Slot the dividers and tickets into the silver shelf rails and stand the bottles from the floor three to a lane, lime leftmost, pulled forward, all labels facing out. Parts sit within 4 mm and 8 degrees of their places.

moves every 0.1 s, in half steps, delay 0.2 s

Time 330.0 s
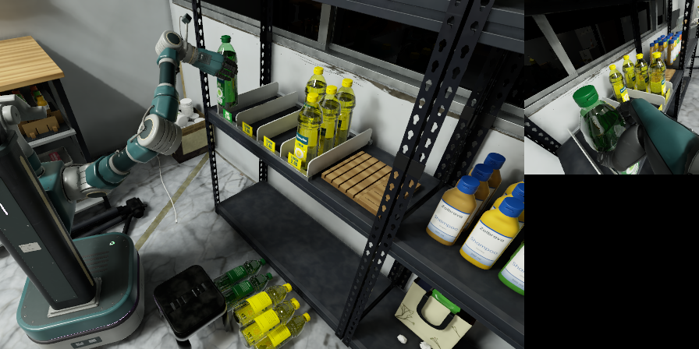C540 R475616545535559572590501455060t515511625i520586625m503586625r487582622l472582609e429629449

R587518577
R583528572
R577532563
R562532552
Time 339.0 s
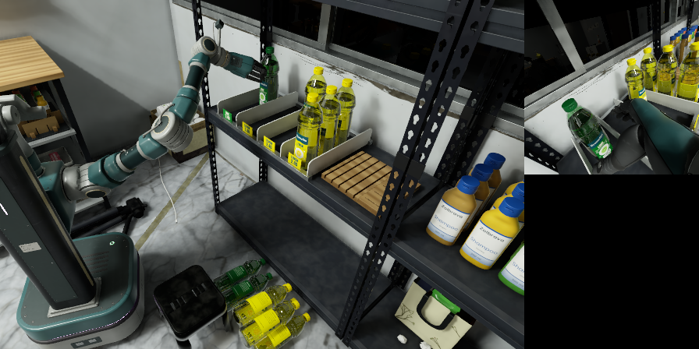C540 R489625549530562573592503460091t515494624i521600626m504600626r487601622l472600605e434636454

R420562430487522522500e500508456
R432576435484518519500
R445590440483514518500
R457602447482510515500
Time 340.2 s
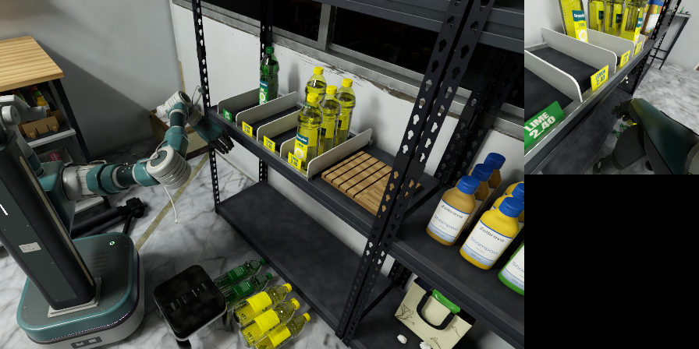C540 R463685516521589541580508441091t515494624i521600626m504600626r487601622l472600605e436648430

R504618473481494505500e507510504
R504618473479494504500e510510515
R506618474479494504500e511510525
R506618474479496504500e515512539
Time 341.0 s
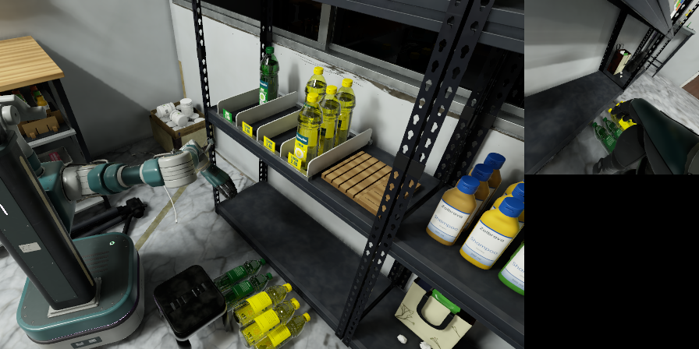C540 R465741502512599512584496446091t515494624i521600626m504600626r487601622l472600605e441655439

R508616467475508499500e522546578
R510616464476512498500
R511614462474516497500
R513612459472522493500
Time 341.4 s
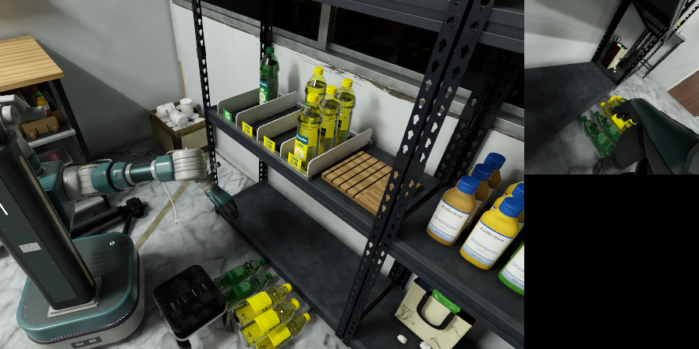C540 R467767494512599494581486443091t515494624i521600626m504600626r487601622l472600605e446664455

R515612458471528490500
R517610455470532487500
R517608452470534487500
R515602451477528489500
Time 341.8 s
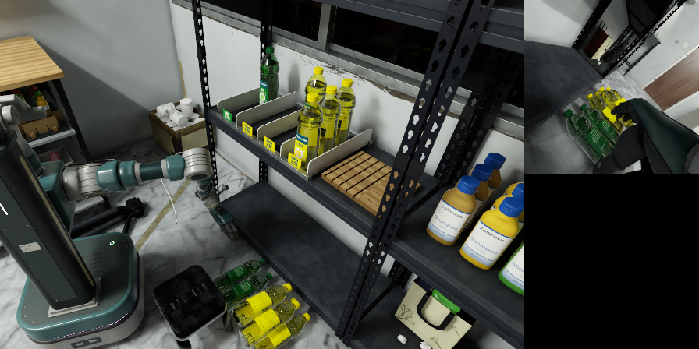C540 R470789485514595473569471434091t515494624i521600626m504600626r487601622l472600605e446677472

R516594454482522492500
R514580460488516493500
R510566467493510496500
R508546475497504498500
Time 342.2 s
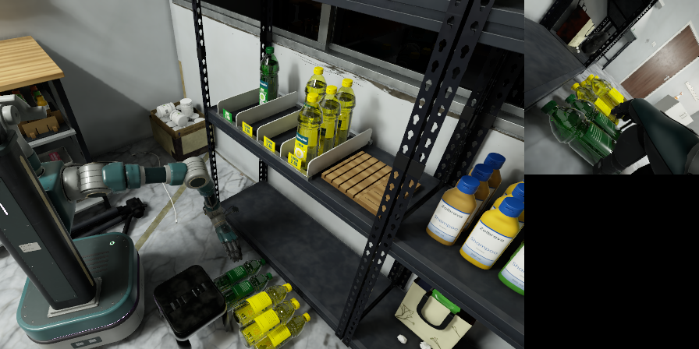C540 R474813473513588453552454428091t515494624i521600626m504600626r487601622l472600605e437705490

R506530482498502499500
R503516490e486524508
R500508496
R500502500
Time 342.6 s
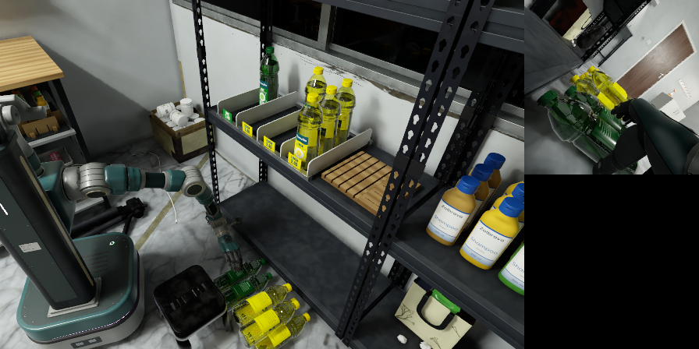C540 R475820469512586451550452428091t515494624i521600626m504600626r487601622l472600605e433714492

hold
R500498500
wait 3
R499498502
R501498503
hold
hold
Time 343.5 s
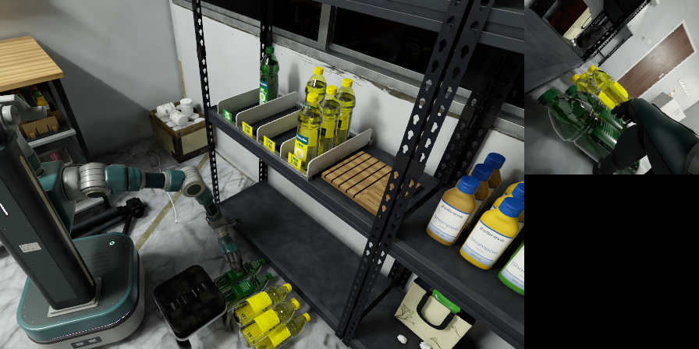C540 R476821469513586451550452428091t515494624i521600626m504600626r487601622l472600605e433715492

hold
R502512489501500498500
R502528480t500503500i500498500m500498500r500497500
R503536474501500498500t500504500i500496500m500496500r500496500l500498501
R503536474501500498500t501500500i500499500m500501500l500497501
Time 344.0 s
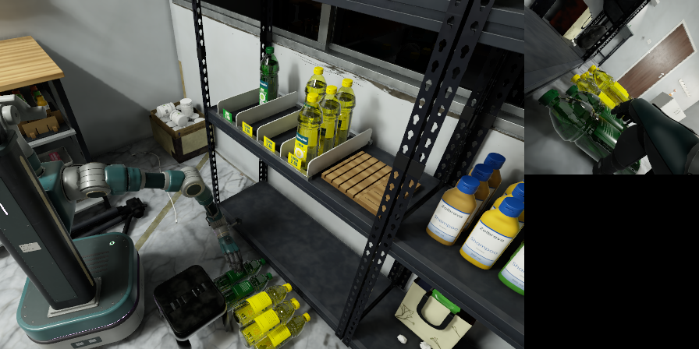C540 R476823468513587452549452427091t515494624i521600626m504600626r487601622l472600605e431718492

R503528479t500508501i500497501m500498500l500497501
R503520488t500502500i500499500r500498500l500501500
R501510494t500507499i500493499m500492499r500492500l500498501
Rt500508499i500492499m500489500r500488500l500493503
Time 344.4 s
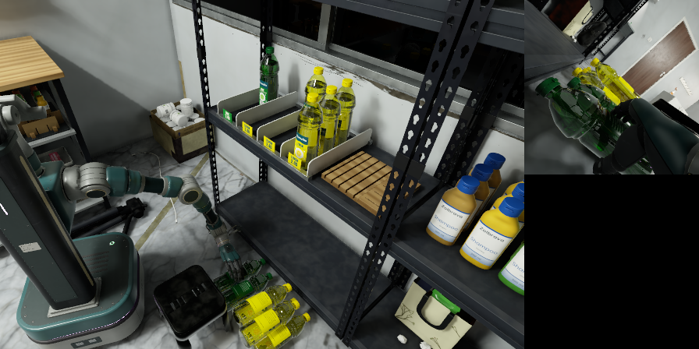C540 R476830463514587452549452427085t515498625i521597626m504599626r487597622l473597606e429724490

Rt500510500i500491500m500488500r501500500l500494503
Rt500511500i500503500m500502500r500503500l500492502
Rt501514500i500494501m500498500r500498500l500495501
Rt501528497i499484500m500492499
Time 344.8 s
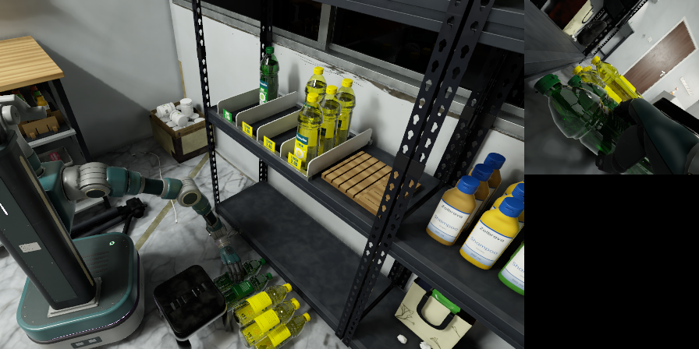C540 R477831462514586452549452427069t515506624i521590626m504590626r488592622l473592608e428726490

Rt502538492i499475498m501485498r500494500l499502500
Ri499477498r500494500
Rt502538492i500477498m500486499
R500496500t502538491m500487499r501494500l500499500
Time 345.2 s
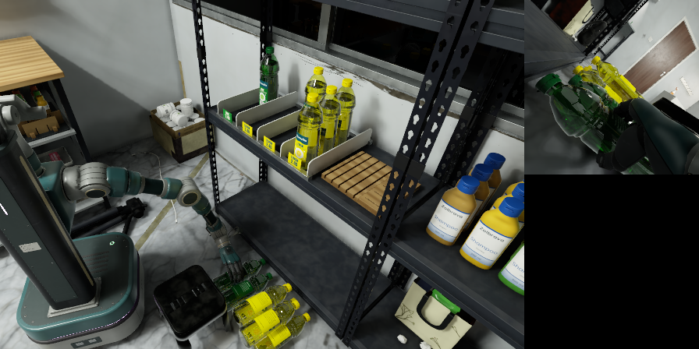C540 R477831462514587452549452427065t516510625i521589626m504590625r487591621l473588610e428726490

R503478502
R509456505
R520426509
R522402513502500497500
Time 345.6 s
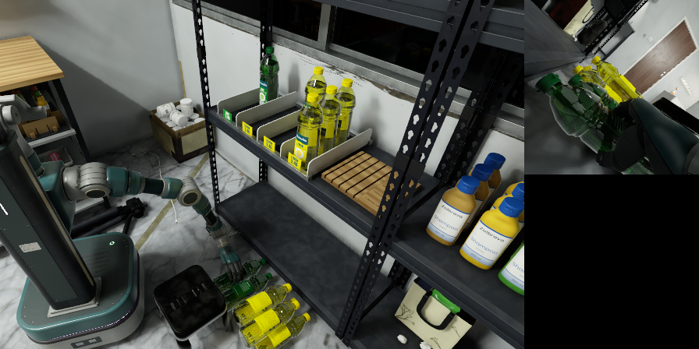C540 R476830463513587452549452427064t516509625i521587626m504588625r488589621l473587610e429724490

R525388508509500489500
R524386498517502480500
R520398486524502470500
R516412477531502463500
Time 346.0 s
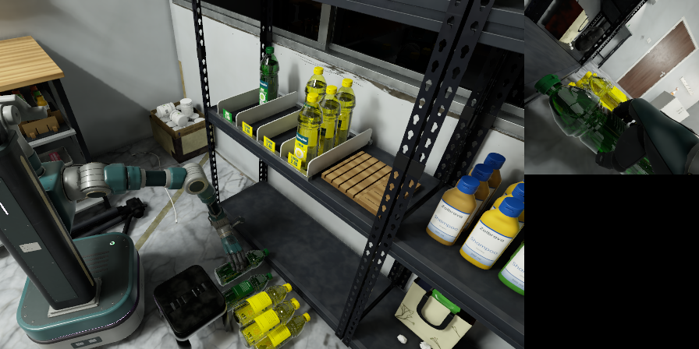C540 R482809465519588456547453425064t516509625i521587626m504588625r488589621l473587610e441698486

R513424470535504460500
R508432470535504460500t500540491i499480498m501490499r500496500l500499500
R502438469535504460500
R499438467533502459500
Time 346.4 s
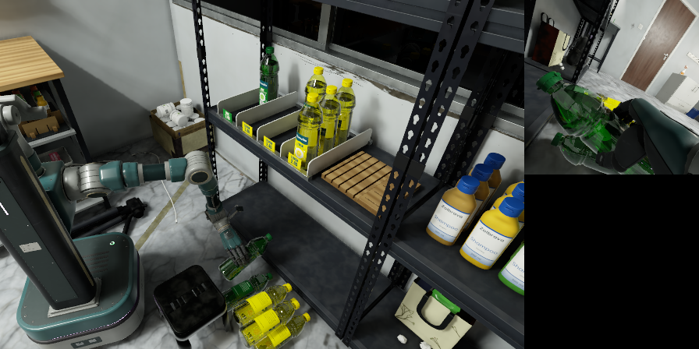C540 R486792460543587476533461414064t516509625i521587626m504588625r488589621l473587610e446681475

R492438463532502461500
R481440461529504462500
R470440457528504461500e500480479
R457442454527502462500e500488484
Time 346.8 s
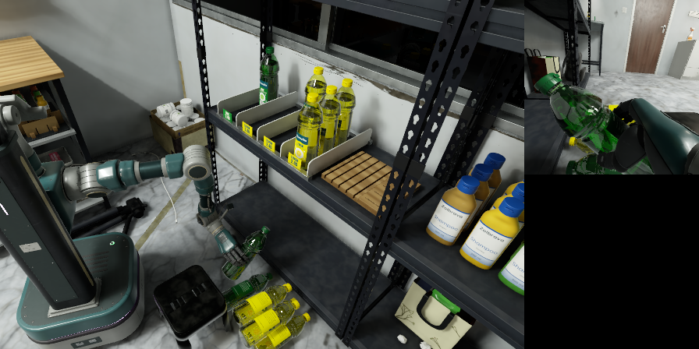C540 R486780454567574496522475406064t513509625i521587626m504589626r488590621l473586610e446672470

R444442449524502463500e500494493
R432442446521504464500t506539491m500488498l500499500e498506511
R419444444517504466500e500518521
R412448444515504470500e498536531
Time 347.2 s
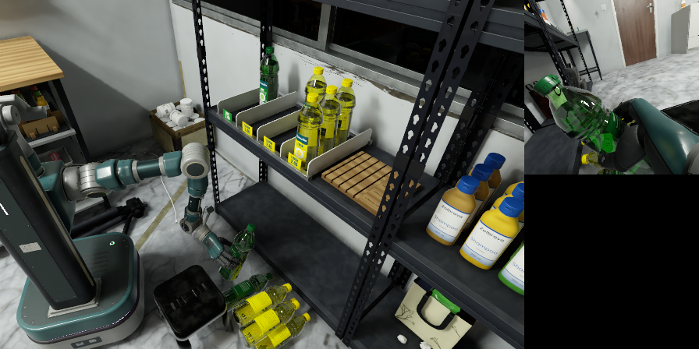C540 R476767444585552507515488402064t512509624i520587626m504589626r487590621l473586609e446670468

R412454444512504472500
R415462448511504474500
R425472454509502477500
R435482460508502479500t507539491l499499500
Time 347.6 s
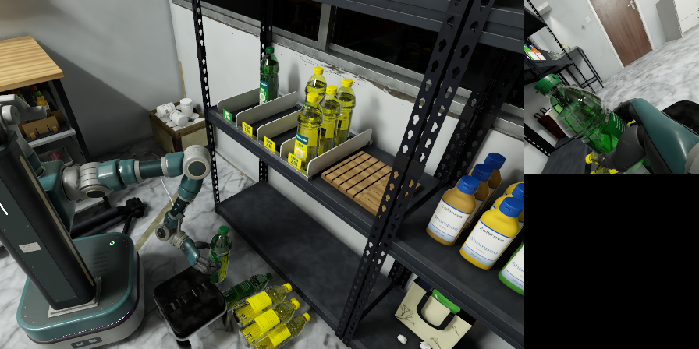C540 R460758434593535509512494401064t513509625i520587626m503589626r487590621l473586609e446676473

R446494469506504482500
R457506475505502487500e486572513
R472516484503502490500
R485520489501502494500
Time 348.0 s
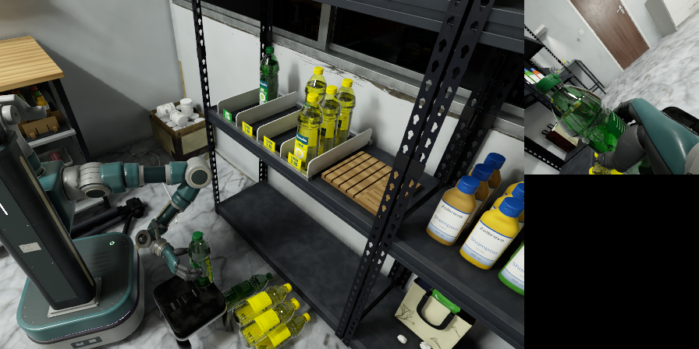C540 R445754425598519509509499400064t514509625i520587626m503589625r487590621l472585609e443698480

R493514496
hold
hold
hold
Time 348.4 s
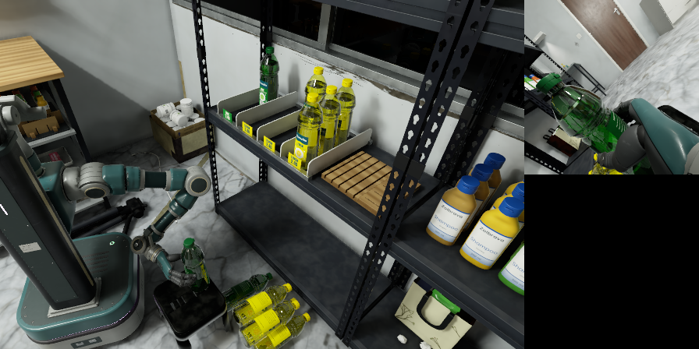C540 R442758423598515509509500400064t514509625i520587626m503589625r487590621l472585609e441704481

R497498505501500503500
R492502509502500508500
R491504511501500510500
R491504511502500508500
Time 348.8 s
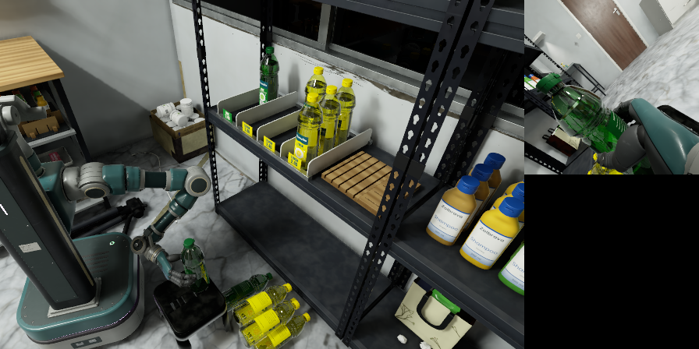C540 R442758424598517509509500400064t514509625i520587626m503589625r487590621l472585609e442703481

R494506506501500505500
R496508502
R498508499
R498506499t505530495i501484499m501491499r500496500l500499500
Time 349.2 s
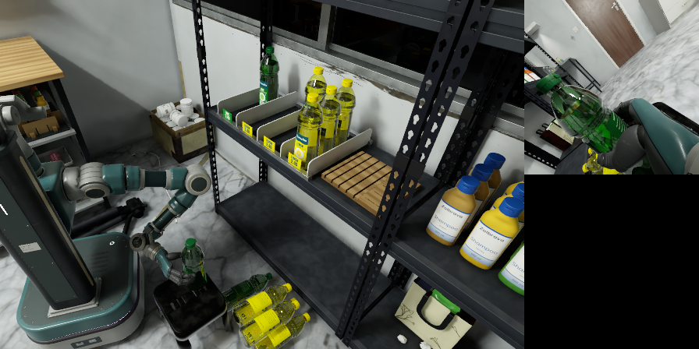C540 R440760425597522509508502400064t514509625i520587626m503589625r487590621l472585609e442702481

R498502499t502510500i500495500m500497500r500499500
Rt500499500i500501500m500501500r500501500l500501500
Rt500499500i500501500m500501500r500501500l501500500
Rt502500500i500502500m500502500r500502500l500503500
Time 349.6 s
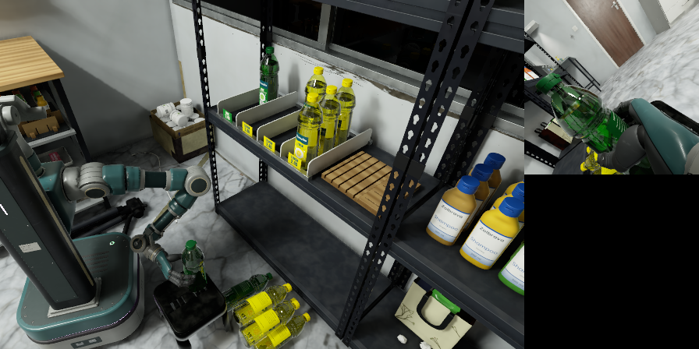C540 R440762425597522509509502400066t513508625i520588625m503589626r487591621l472585609e441704482

Rt502500500i500502500m500503500r500503500l500501500
Rt502497500i500506500m500506500r500506500l500504500
R500500500t503490499i501510500m501509500r500509500l500507498
Ri501507500m501506500r500506500
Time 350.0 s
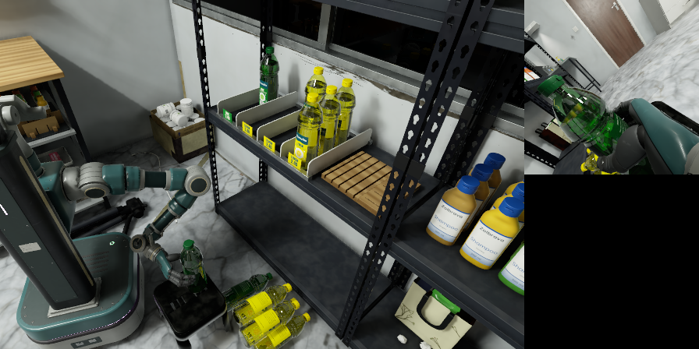C540 R440762425597522509509502400073t513504624i520591626m503592626r487593621l472587609e441704482

Rt501496500i501502500m501501500r501501500l500506498
R497500501500502500500t500497501i500502500m501502500r501502500l500506497
R489496498498510499500t500493500i500507499m500507500r500506500l500509496
R483492497498520499500t500493499r500506500
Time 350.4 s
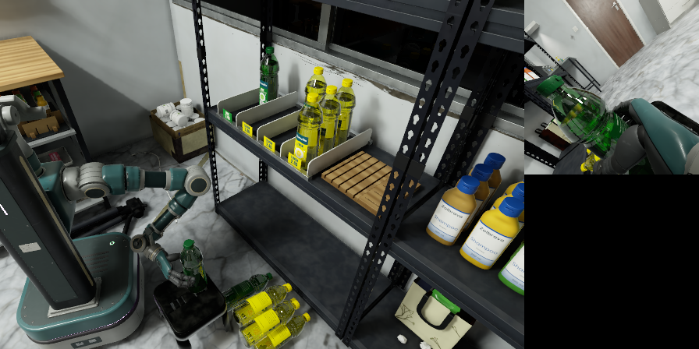C540 R440762425597522509508502400088t515495624i521599626m504599626r487600621l472596607e441704482

R485488503498532499500r500504500
R488484509497542501500l499504498
R494482515499552502500r500501500
R500482521502558501500
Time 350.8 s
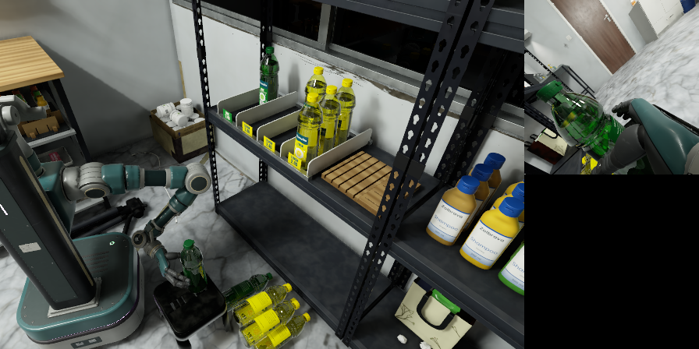C540 R438760425597522494494501400096t515488623i521605624m504606626r488606622l472602604e442699481

R506482522503562502500
R511482520502564504500
R514480520504564505500
R515482518506562506500
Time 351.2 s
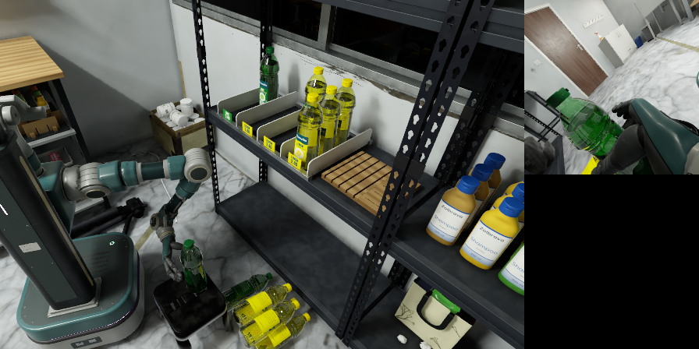C540 R437756427583524450448501415096t515488623i521605624m504606626r488607622l472604602e446674473

R517484515507562504500e499454458
R519486511509562505500
R520488509511562504500
R521490508512562503500
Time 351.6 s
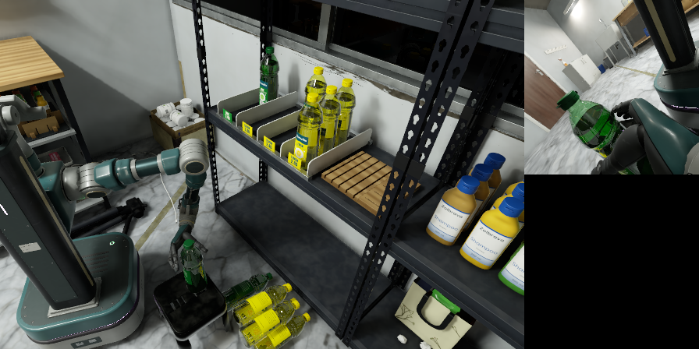C540 R440753430550530419415501448096t515488623i521605624m504606626r488607621l472604602e445663464

R520492505514562504500
R522494501515560502500e500496472
R523496497516560500500e501502466
R519496495519560499500
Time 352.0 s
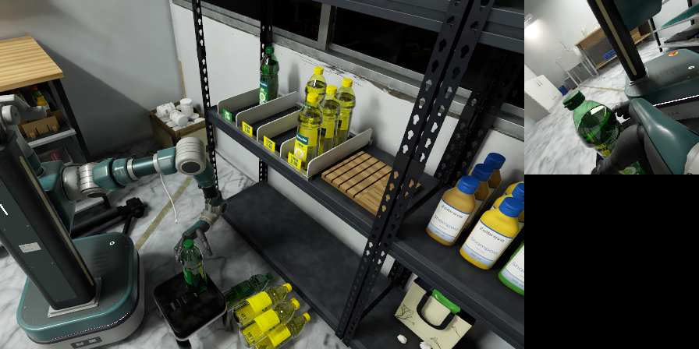C540 R443751431507541409400501493096t515488623i521605624m504606626r488607621l472604602e445659458

R517496491518558497500
R514496492517552494500
R511496493514540496500
R507498492511528497500e500508472
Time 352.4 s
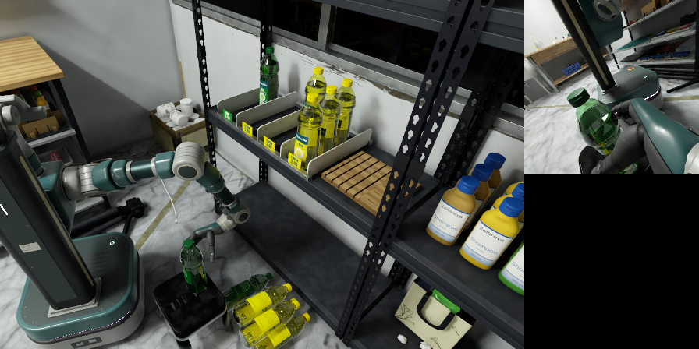C540 R445751430473551418405501532096t515488623i521605624m504606626r488607622l472604602e445660453

Re499506481
R498498499501504498500
hold
hold
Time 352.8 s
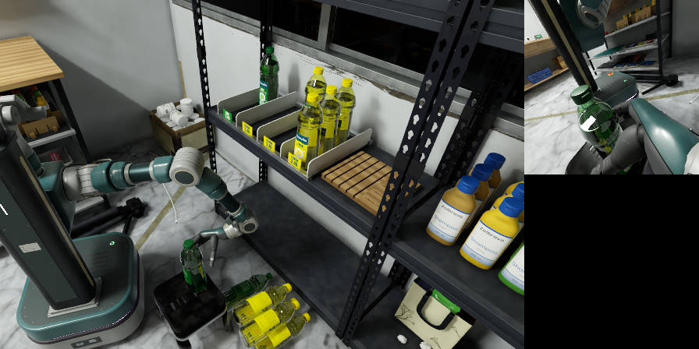C540 R446751429458558431415499552096t515488623i521605624m504606626r488607622l472604602e444660447

hold
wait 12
R495498501
R487500502t500507501i500494501m500498499r500497500l500498501
R481502496t500509501i500492501m500492499r500491500l501494503
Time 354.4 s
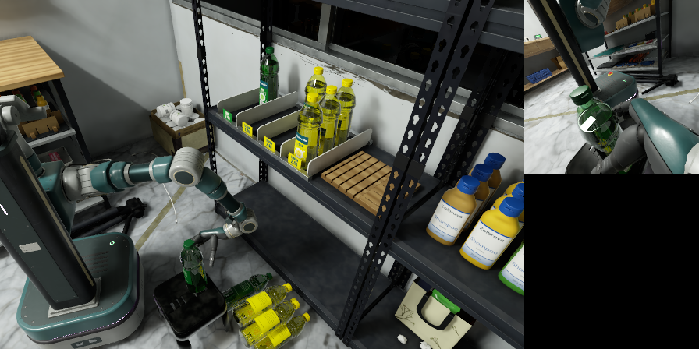C540 R446751429458558431415500552096t515488623i521605624m504606626r488607622l472604602e444660447

R480504491t500508501i500493501m500495500r500495500l501493503
R485504489i500496500m500494500r500495500
R492502490t500506501i500497500m500498500r500493500l500495502
R496500495t500519501i500491501m500495500r500493500
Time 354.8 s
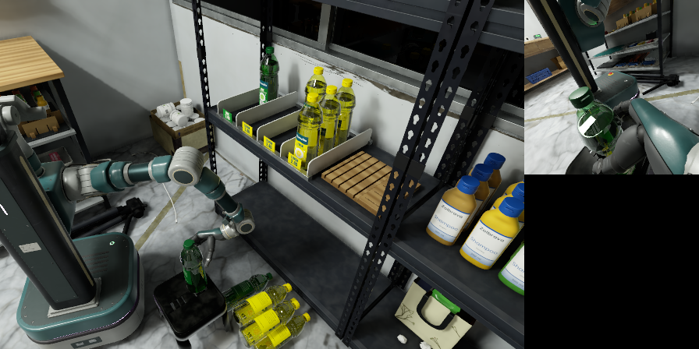C540 R443752428458558431415500552087t515497624i521597626m504600625r488600622l473598605e444659446

Rt500504500i500497500m500496500r500497500l500486503
Rt500504499i500493499m500491500r500495500
Rt500494499i500491499m500488500r500490500l500490501
Ri500489500m500488501r500488500l500496500
